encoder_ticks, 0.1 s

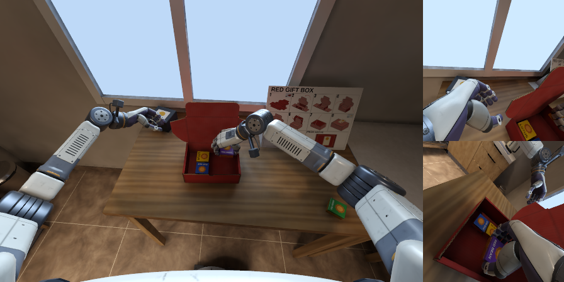R joints 49 29 -60 87 71 -62 -46, 562 -63 118, 16 -7 -98, 8 100 -6, 53, tips 15 13 124, 21 80 125, 4 80 125, -13 80 121, -27 82 109. L joints 37 40 -33 73 93 -49 10, 654 216 188, -6 -76 -64, -100 8 0, 28, tips 15 -25 125, 21 -69 125, 4 -68 125, -12 -69 122, -28 -71 109. Torso joints 842. Base. Head 0 50. Camera 127 0 709, 64 0 -77, 0 -100 0
2606,2383,1361,3036,2855,1340,1530,53,15,13,124,21,80,125,4,80,125,-13,80,121,-27,82,109,2473,2502,1676,2880,3107,1487,2157,28,15,-25,125,21,-69,125,4,-68,125,-12,-69,122,-28,-71,109,842,0,0,2048,2048,2616

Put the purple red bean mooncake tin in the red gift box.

2603,2320,1350,2915,2876,1370,1418,38,15,34,121,21,68,124,4,74,124,-12,77,121,-27,82,109,2473,2504,1675,2885,3106,1488,2160,28,15,-25,124,21,-69,125,4,-68,125,-12,-69,122,-28,-72,109,842,0,0,2048,2048,2616
